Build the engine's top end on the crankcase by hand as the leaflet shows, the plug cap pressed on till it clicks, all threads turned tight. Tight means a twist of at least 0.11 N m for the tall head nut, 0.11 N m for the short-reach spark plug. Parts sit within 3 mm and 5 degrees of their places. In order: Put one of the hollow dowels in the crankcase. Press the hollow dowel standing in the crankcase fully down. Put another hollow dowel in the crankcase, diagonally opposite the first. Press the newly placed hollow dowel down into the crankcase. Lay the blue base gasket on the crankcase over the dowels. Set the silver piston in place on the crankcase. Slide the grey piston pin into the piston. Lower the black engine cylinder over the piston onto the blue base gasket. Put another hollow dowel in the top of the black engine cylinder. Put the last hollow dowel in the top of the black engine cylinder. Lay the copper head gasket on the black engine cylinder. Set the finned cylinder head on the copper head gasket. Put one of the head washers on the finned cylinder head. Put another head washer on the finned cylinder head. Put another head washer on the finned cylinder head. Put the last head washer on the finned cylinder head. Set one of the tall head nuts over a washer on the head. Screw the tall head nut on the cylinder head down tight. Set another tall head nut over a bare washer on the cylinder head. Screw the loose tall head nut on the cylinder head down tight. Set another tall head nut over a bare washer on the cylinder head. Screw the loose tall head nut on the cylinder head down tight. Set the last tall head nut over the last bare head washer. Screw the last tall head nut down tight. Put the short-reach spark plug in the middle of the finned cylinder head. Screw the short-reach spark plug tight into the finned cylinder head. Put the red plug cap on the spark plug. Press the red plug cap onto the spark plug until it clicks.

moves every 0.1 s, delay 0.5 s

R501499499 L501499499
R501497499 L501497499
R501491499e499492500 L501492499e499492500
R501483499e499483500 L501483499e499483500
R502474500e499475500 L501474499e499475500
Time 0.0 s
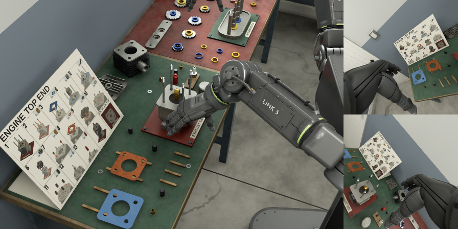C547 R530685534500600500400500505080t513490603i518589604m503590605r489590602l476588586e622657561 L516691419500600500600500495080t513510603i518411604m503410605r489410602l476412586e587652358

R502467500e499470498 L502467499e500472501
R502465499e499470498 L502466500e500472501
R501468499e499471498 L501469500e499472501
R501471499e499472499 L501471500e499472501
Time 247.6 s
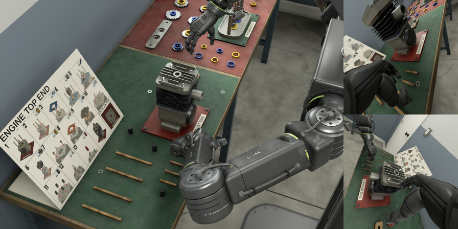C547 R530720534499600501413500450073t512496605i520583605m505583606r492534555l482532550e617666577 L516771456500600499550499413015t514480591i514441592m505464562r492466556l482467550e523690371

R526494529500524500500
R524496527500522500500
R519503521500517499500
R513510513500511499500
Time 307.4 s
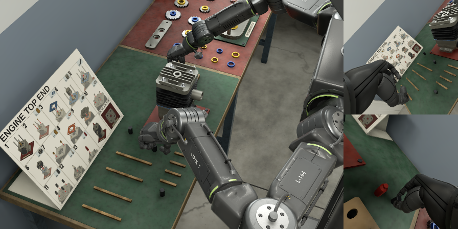C547 R508776571500600500401500512003t513527604i513549606m506538553r492535548l482534544e595694570 L495718424500600500579500439011t514477591i514444592m505464562r492466555l482467550e548675342

R498463475500475500500
R498462475500474500500
R498462475500475500500
R498463475499475500500
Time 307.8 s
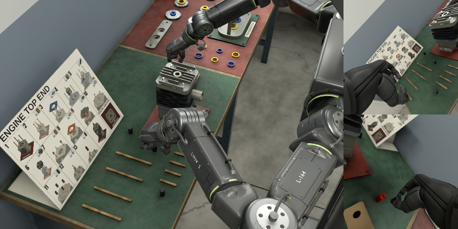C547 R507766566500600500400500494003t513527604i513549606m506538553r491535547l482535543e597689572 L495718423500600500579500439011t514477591i514444592m505464562r492466555l482467550e548675342

R498463475499475500500e488492495
R498463475499475500500e488491494
R498463475500475500500e486490493
R498463475500475500500e483491491 Le499501500
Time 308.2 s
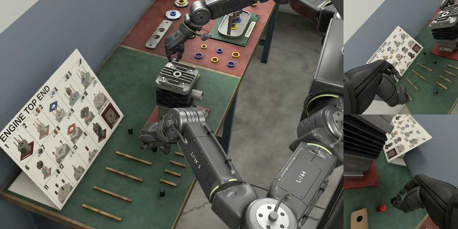C547 R506754558500600500406500466003t513527604i513549606m506538553r491535547l482535543e598687572 L495718423500600500579500439011t514477591i514444592m505464562r492466555l482467550e548675342

R498463475500474500500e481491489
R498463475500475500500e479489487
R498466473500475500500
R498468471500475500500
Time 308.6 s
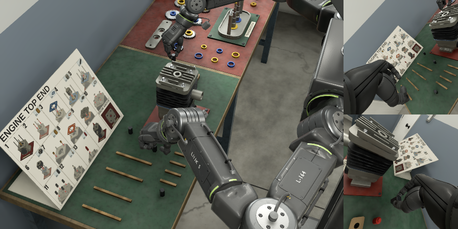C547 R505742549500600500419500441003t514527604i513549606m506538553r491535547l482535543e595684571 L495718423500600500579500439011t514477591i514444592m505464562r492466555l482467550e548675342

R497473468500475500500
R497479465499475500500
R497485463499476499500e473490476
R497490463500478500500e474489476
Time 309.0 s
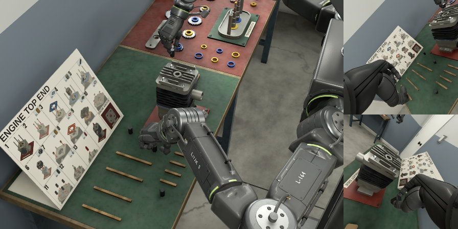C547 R504730541500600500439500421003t514527604i513549606m506538553r491535547l482535543e590681568 L495718423500600500579500439011t514477591i514444592m505464562r492466555l482467550e548675342

R497499471500483500500
R499508481500489500500t500510497r500501500
R500510491500494500500
hold
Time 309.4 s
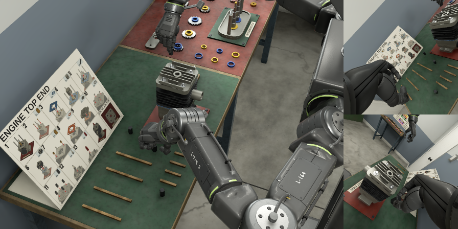C547 R503721531500600500464500407003t514527604i513549606m506538553r491535547l482535543e582678563 L495718423500600500579500439011t514477591i514444592m505464562r492466555l482467550e548675342

hold
R502500500
hold
hold
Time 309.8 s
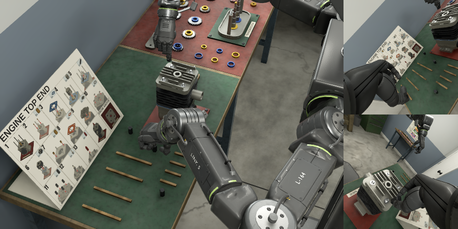C547 R502720521500600500485500401003t513527604i513549606m506538553r491535547l482535543e575676556 L495718423500600500579500439011t514477591i514444592m505464562r492466555l482467550e548675342

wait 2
R502499501
hold
R502499501
hold
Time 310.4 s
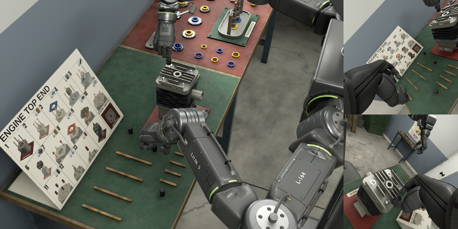C547 R502722520500600500487500401003t513527604i513549606m506538553r491536547l482535543e575677556 L495718423500600500579500439011t514477591i514444592m505464562r492466555l482467550e548675342

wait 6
R502500501
R504501501499500501500
R505501501
R506501501498500501500
R506501501498500501500
R506501501498500501500
R505501500498500501500
R504502500
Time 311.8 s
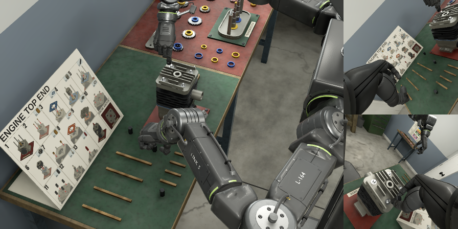C547 R502722520500600499487499401003t513527604i513549606m506538553r491536547l482535543e575677556 L495718423500600500579500439011t514477591i514444592m505464562r492466555l482467550e548675342

R503503500
R503504500
R502504501
R502504501
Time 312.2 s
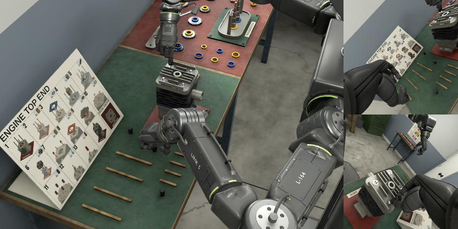C547 R504723521499600497487497401003t513527604i513549606m506538553r491536547l482535543e577678558 L495718423500600500579500439011t514477591i514444592m505464562r492466555l482467550e548675342

R501503501
hold
hold
R501499500
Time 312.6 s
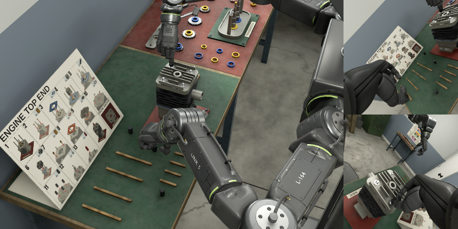C547 R504724520499600496487496401003t513527604i513549606m506538553r491536547l482535543e578679559 L495718423500600500579500439011t514477591i514444592m505464562r492466555l482467550e548675342

hold
hold
hold
hold
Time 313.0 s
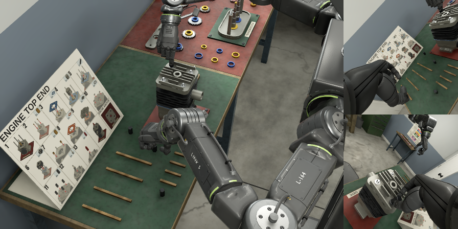C547 R504725521499600496487496401003t513527604i513549606m506538553r491536547l482535543e578679559 L495718423500600500579500439011t514477591i514444592m505464562r492466555l482467550e548675342

hold
Rt501505498i501495498m500500501r500500501l500500501
Rt500496500i500504500m500500502
Rt499496500i501505500r500499502l500499502
Rt495497500i505503500m500500502r500499502
Rt491501500i508499500m500500502
Rt489504500i509496500r500500502l501500501
Rt493506500i506495500m500500502
Rt500508500i501493499l501500501
Rt507510499i496490498l500500501
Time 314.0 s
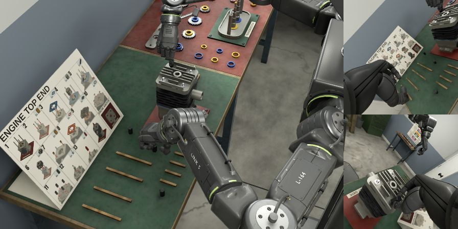C547 R504724521499600496487496401008t513524604i514552605m506538554r491536549l481535544e578679558 L495718423500600500579500439011t514477591i514444592m505464562r492466555l482467550e548675342

Rt509511498i494488496
Rt510507499i495492497r500500501
Rm500500501
Rt510507498
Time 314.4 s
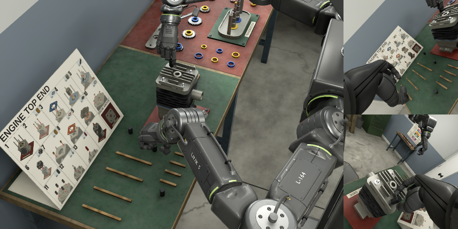C547 R504724520499600496487496401004t502527604i524550606m506538557r491535551l482534546e578679558 L495718423500600500579500439011t514477591i514444592m505464562r492466555l482467550e548675342

Ri497492496
Rt510509497i497491496
Rt509510496i497490496
Ri497490496
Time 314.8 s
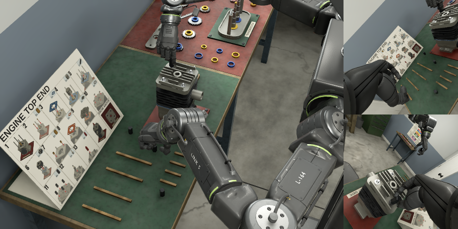C547 R504724521499600496487496401000t505531605i521546605m506538558r491535552l482534547e578679558 L495718423500600500579500439011t514477591i514444592m505464562r492466555l482467550e548675342

Rt508512496
Ri500489496
Rt503500500i500501500l501500501
Rt502496500i499504500
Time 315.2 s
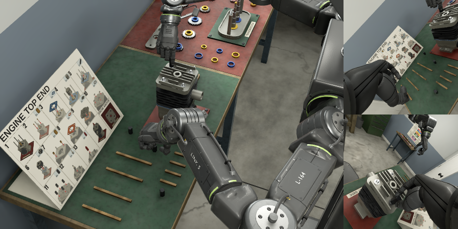C547 R504724520499600496487496401001t508528605i518548606m506538558r492535552l482534547e577679558 L495718423500600500579500439011t514477591i514444592m505464562r492466555l482467550e548675342

Ri499505500
Rt497497500i502503500
R502500500t492500500i507500500
Rt489503500i510497500
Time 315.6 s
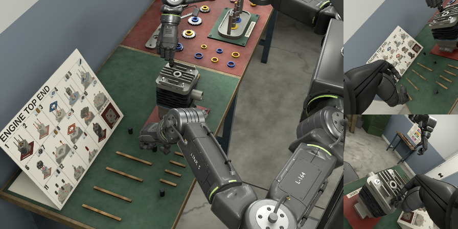C547 R504725521499600496487496401003t512527605i513549606m506538558r492535552l482534547e578679558 L495718423500600500579500439011t514477591i514444592m505464562r492466555l482467550e548675342

Rt490505500i509495500
Rt497507499i504494499
Rt504510499i497491498
Rt509512498i494488497
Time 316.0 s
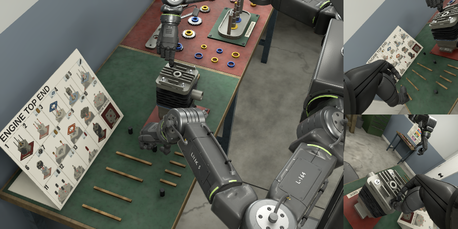C547 R504724520499600496487496401009t513523605i513553606m506538558r492535552l482534547e578679559 L495718423500600500579500439011t514477591i514444592m505464562r492466555l482467550e548675342

Rt510508499i495491498
Rt510507499i497493497
Ri497493496
Rt510508497i497492496
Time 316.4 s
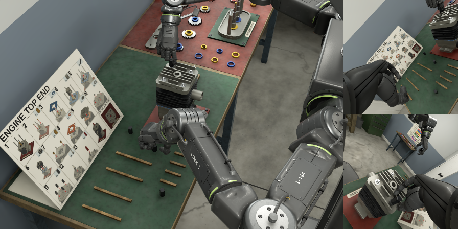C547 R504725520499600496487496401005t502526605i524549606m506538558r492535552l482534547e578679559 L495718423500600500579500439011t514477591i514444592m505464562r492466555l482467550e548675342

Rt509509497i496492496
Rt509510496
Rt509511496i497490496
hold
